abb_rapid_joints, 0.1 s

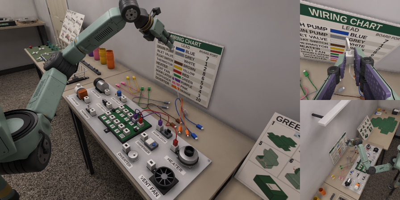R joints -55 105 54 88 103 80 -45, 874 66 1218, 80 -9 -60, 5 -98 21, 15. Torso joints 618. Base. Camera 269 -472 1450, 56 60 -57, 74 -67 3
MoveAbsJ [-54.7,105.0,53.9,88.2,102.7,80.0,-45.4], vmax, fine, tool0;
g_MoveTo 15.0;
Set_torso [617.6];
Set_base [0.0,0.0,0.0];

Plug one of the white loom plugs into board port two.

MoveAbsJ [-58.0,106.9,51.7,87.7,104.6,77.2,-37.3], vmax, fine, tool0;
g_MoveTo 0.5;
Set_base [-0.1,0.1,0.0];
